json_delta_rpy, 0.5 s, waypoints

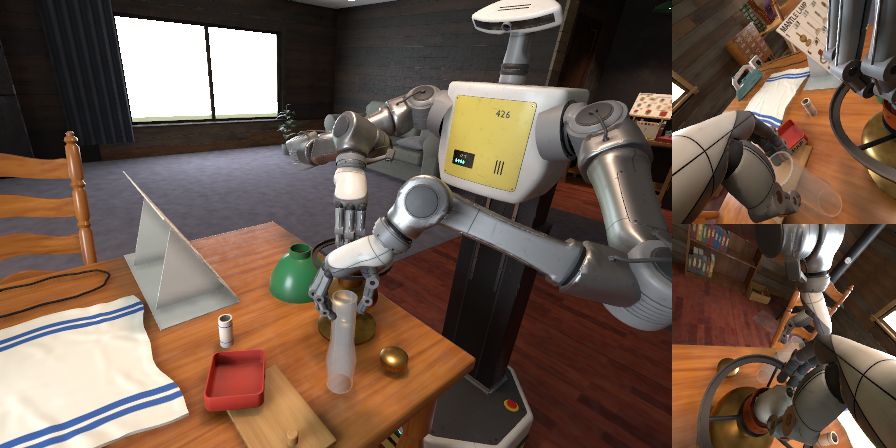R 544 -10 988, 0 0 -100, 66 75 0, 43, tips 14 23 134, 25 81 135, 6 82 135, -11 83 131. L 661 113 938, 0 0 -100, -80 61 0, 41, tips 14 -22 133, 25 -80 136, 7 -80 135, -11 -73 131. Base. Camera 1005 504 1317, -57 -72 -40, -79 61 5

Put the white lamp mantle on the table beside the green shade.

{"right": {"position": {"x": -0.1, "y": 0.3, "z": -15.4}, "grip": 0.18, "thumb": {"thumb_x": 0.9, "thumb_y": 4.8, "thumb_z": 0.5}, "index": {"index_x": 0.0, "index_y": -11.1, "index_z": 0.1}, "middle": {"middle_x": 0.0, "middle_y": -11.5, "middle_z": 0.0}, "ring": {"ring_x": 0.0, "ring_y": -12.2, "ring_z": 0.0}}, "left": {"position": {"x": 0.2, "y": 0.3, "z": 0.1}, "grip": 0.49, "thumb": {"thumb_x": -1.3, "thumb_y": 5.0, "thumb_z": 0.3}, "index": {"index_x": 0.0, "index_y": -4.0, "index_z": 0.0}, "middle": {"middle_x": 0.0, "middle_y": -4.0, "middle_z": 0.0}, "ring": {"ring_x": 0.0, "ring_y": -11.0, "ring_z": 0.0}}, "base": {"forward": 0.1, "left": 0.0, "turn_left": 0.0}}
